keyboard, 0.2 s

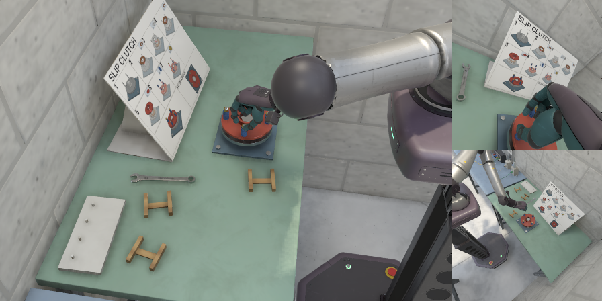R 38 883 931, -26 96 11, -78 -28 56, 8, tips 16 30 124, 16 62 125, 6 43 74, -10 40 66, -22 39 59. Base. Camera 1875, 0 73 69, 100 0 0

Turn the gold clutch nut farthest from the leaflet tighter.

> d16 f1 w15 q8 l3 x4 thumb -1 -4 2 index -1 4 2 middle 0 0 1 ring 0 0 1
